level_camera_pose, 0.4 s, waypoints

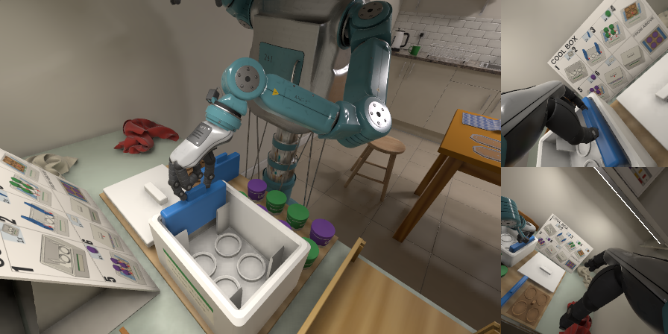R -125 6 682, 0 100 0, -75 0 -66, 96, tips 15 -12 123, 21 106 124, 4 106 125. L -87 307 341, 0 100 0, 69 0 73, 24, tips 14 -20 124, 16 -73 126, 6 -45 62. Camera 501, 4 59 81, 100 -8 0
R469502420500600500425500434096t500500500i500500500m500500500 L478577335500600500569500573024t500500500i500500500m500500500

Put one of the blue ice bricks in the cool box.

R469501420 L478590335500600500569501573009t501481496i502519496
